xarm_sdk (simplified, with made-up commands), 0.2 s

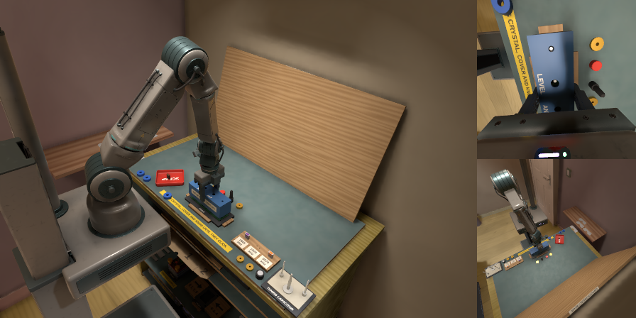R 414 -10 900, 0 0 -100, 100 3 0, 58. Base. Camera -179 -739 1700, 59 58 -56, 73 -68 7
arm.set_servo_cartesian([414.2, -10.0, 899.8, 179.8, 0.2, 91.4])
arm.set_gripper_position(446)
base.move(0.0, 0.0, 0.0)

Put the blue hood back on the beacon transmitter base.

arm.set_servo_cartesian([413.9, -9.5, 894.9, 179.8, 0.2, 91.5])
arm.set_gripper_position(406)
